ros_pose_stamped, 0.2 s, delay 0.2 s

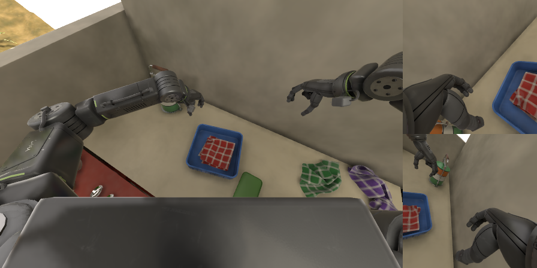R 421 -317 1141, 0 0 -100, 94 34 0, 50, tips 13 8 105, 20 71 105, 5 71 105, -8 34 55, -18 33 50. L 499 25 1032, 0 0 -100, -79 62 0, 50, tips 12 -8 105, 20 -70 105, 6 -71 105, -8 -34 56, -18 -34 49. Base. Head 0 60. Camera 120 -1 1477, 50 0 -87, 0 -100 0
right_pose: {position: {x: 0.4213, y: -0.3173, z: 1.1412}, orientation: {x: 0.573, y: 0.819, z: 0.000, w: 0.000}}
right_gripper: {position: 0.0499}
right_thumb: {thumb_x: 0.0126, thumb_y: 0.0082, thumb_z: 0.1050}
right_index: {index_x: 0.0199, index_y: 0.0706, index_z: 0.1055}
right_middle: {middle_x: 0.0051, middle_y: 0.0707, middle_z: 0.1054}
right_ring: {ring_x: -0.0080, ring_y: 0.0336, ring_z: 0.0551}
right_little: {little_x: -0.0179, little_y: 0.0328, little_z: 0.0498}
left_pose: {position: {x: 0.4991, y: 0.0245, z: 1.0317}, orientation: {x: 0.437, y: -0.899, z: -0.001, w: 0.001}}
left_gripper: {position: 0.0498}
left_thumb: {thumb_x: 0.0122, thumb_y: -0.0082, thumb_z: 0.1046}
left_index: {index_x: 0.0199, index_y: -0.0703, index_z: 0.1052}
left_middle: {middle_x: 0.0056, middle_y: -0.0708, middle_z: 0.1054}
left_ring: {ring_x: -0.0083, ring_y: -0.0339, ring_z: 0.0556}
left_little: {little_x: -0.0182, little_y: -0.0336, little_z: 0.0493}
base: {forward: 0.0000, left: 0.0000, turn_left: 0.000}
head: {pan: 0.000, tilt: 1.046}

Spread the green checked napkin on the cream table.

right_pose: {position: {x: 0.4213, y: -0.3156, z: 1.1416}, orientation: {x: 0.573, y: 0.819, z: 0.000, w: 0.000}}
right_gripper: {position: 0.0501}
right_thumb: {thumb_x: 0.0126, thumb_y: 0.0081, thumb_z: 0.1050}
right_index: {index_x: 0.0199, index_y: 0.0708, index_z: 0.1055}
right_middle: {middle_x: 0.0050, middle_y: 0.0708, middle_z: 0.1054}
right_little: {little_x: -0.0177, little_y: 0.0329, little_z: 0.0499}
left_pose: {position: {x: 0.4992, y: 0.0262, z: 1.0316}, orientation: {x: 0.437, y: -0.899, z: -0.001, w: 0.001}}
left_gripper: {position: 0.0502}
left_thumb: {thumb_x: 0.0123, thumb_y: -0.0084, thumb_z: 0.1046}
left_index: {index_x: 0.0199, index_y: -0.0705, index_z: 0.1052}
left_middle: {middle_x: 0.0056, middle_y: -0.0710, middle_z: 0.1054}
left_ring: {ring_x: -0.0084, ring_y: -0.0339, ring_z: 0.0558}
left_little: {little_x: -0.0179, little_y: -0.0337, little_z: 0.0487}
base: {forward: 0.0011, left: -0.0060, turn_left: -0.044}
head: {pan: 0.002, tilt: 1.046}
